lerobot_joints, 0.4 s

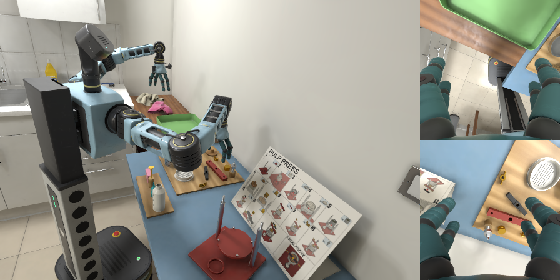R joints 85 94 -70 117 -83 103 112, 363 -417 1004, 0 0 -100, -3 100 0, 90, tips 19 -53 131, 19 54 132, -19 54 132, -19 -54 132. L joints 119 32 -99 69 -69 105 -52, 536 198 1132, 0 0 -100, 0 -100 0, 112, tips 19 66 131, 19 -66 131, -19 -66 131, -19 66 131. Torso joints 659. Base. Camera -354 -947 1508, 70 56 -45, 66 -75 10
{"right_j1.pos": 84.7, "right_j2.pos": 93.8, "right_j3.pos": -70.2, "right_j4.pos": 117.2, "right_j5.pos": -83.0, "right_j6.pos": 102.6, "right_j7.pos": 112.4, "right_grip.pos": 81, "right_thumb_x.pos": 18.6, "right_thumb_y.pos": -52.8, "right_thumb_z.pos": 131.4, "right_index_x.pos": 18.6, "right_index_y.pos": 53.6, "right_index_z.pos": 131.5, "right_middle_x.pos": -18.6, "right_middle_y.pos": 53.6, "right_middle_z.pos": 131.5, "right_ring_x.pos": -18.6, "right_ring_y.pos": -53.6, "right_ring_z.pos": 131.5, "left_j1.pos": 119.4, "left_j2.pos": 31.8, "left_j3.pos": -99.1, "left_j4.pos": 68.8, "left_j5.pos": -69.0, "left_j6.pos": 105.1, "left_j7.pos": -52.2, "left_grip.pos": 100, "left_thumb_x.pos": 18.6, "left_thumb_y.pos": 66.1, "left_thumb_z.pos": 131.0, "left_index_x.pos": 18.6, "left_index_y.pos": -66.1, "left_index_z.pos": 131.0, "left_middle_x.pos": -18.6, "left_middle_y.pos": -66.1, "left_middle_z.pos": 131.0, "left_ring_x.pos": -18.6, "left_ring_y.pos": 66.1, "left_ring_z.pos": 131.0, "t1.pos": 658.9, "forward.pos": 0.0, "left.pos": 0.0, "turn_left.pos": 0.0}

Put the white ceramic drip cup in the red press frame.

{"right_j1.pos": 92.0, "right_j2.pos": 73.4, "right_j3.pos": -79.7, "right_j4.pos": 125.2, "right_j5.pos": -82.4, "right_j6.pos": 99.8, "right_j7.pos": 127.5, "right_grip.pos": 60, "right_thumb_x.pos": 18.6, "right_thumb_y.pos": -41.3, "right_thumb_z.pos": 131.4, "right_index_x.pos": 18.6, "right_index_y.pos": 43.9, "right_index_z.pos": 131.6, "right_middle_x.pos": -18.6, "right_middle_y.pos": 43.9, "right_middle_z.pos": 131.6, "right_ring_x.pos": -18.6, "right_ring_y.pos": -43.9, "right_ring_z.pos": 131.6, "left_j1.pos": 119.1, "left_j2.pos": 32.0, "left_j3.pos": -98.9, "left_j4.pos": 69.1, "left_j5.pos": -69.2, "left_j6.pos": 105.0, "left_j7.pos": -52.1, "left_grip.pos": 100, "left_thumb_x.pos": 18.6, "left_thumb_y.pos": 66.1, "left_thumb_z.pos": 131.0, "left_index_x.pos": 18.6, "left_index_y.pos": -66.1, "left_index_z.pos": 131.0, "left_middle_x.pos": -18.6, "left_middle_y.pos": -66.1, "left_middle_z.pos": 131.0, "left_ring_x.pos": -18.6, "left_ring_y.pos": 66.1, "left_ring_z.pos": 131.0, "t1.pos": 660.2, "forward.pos": 0.0, "left.pos": 0.1, "turn_left.pos": 0.0}
